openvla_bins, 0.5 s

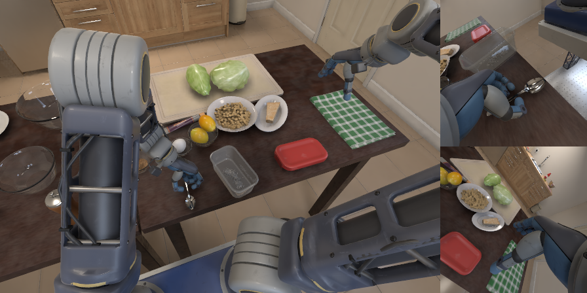R 291 -158 608, 0 62 79, -34 -74 58, 81, tips 13 -10 103, 18 89 104, 3 90 105, -11 90 102. L -97 131 718, -3 91 42, -93 13 -34, 12, tips 15 -22 90, 14 -57 91, 6 -37 62, -8 -34 55. Camera 1436, 0 -62 -79

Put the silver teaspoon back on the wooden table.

128 128 128 128 128 128 255 128 128 128 128 128 128 128 128 128 128 128 128 120 93 83 128 128 128 60 127 132 128 127 124 128 128 128 128 128 128 128
